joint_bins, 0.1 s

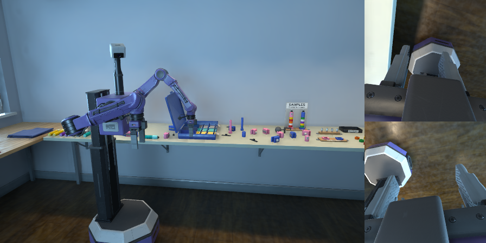R joints 103 102 96 117 43 139 142, 350 -482 250, 0 0 -100, 0 -100 0, 94. L joints 138 4 6 101 -1 -44 27, 510 229 94, 0 0 -100, 9 -100 0, 49. Torso joints 688. Base. Camera 786 -1611 641, -18 96 -23, 98 18 -3

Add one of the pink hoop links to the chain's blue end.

128 128 128 128 128 128 128 255 128 128 128 128 128 128 128 134 128 154 128 128
